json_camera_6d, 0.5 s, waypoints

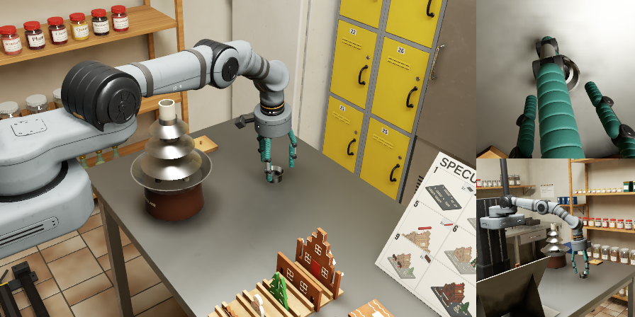R 106 22 1447, 8 77 64, 62 46 -63, 83. Base. Camera 1748, 1 -83 -56
{"arm": {"position": [0.106, 0.022, 1.447], "rotation": [0.778, -0.447, 0.441, 0.623, 0.462, -0.631], "gripper": 0.083}, "base": [0.000, 0.000, 0.000]}

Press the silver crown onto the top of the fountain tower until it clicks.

{"arm": {"position": [0.106, 0.035, 1.455], "rotation": [0.776, -0.448, 0.444, 0.626, 0.458, -0.632], "gripper": 0.033}, "base": [0.000, 0.000, 0.000]}
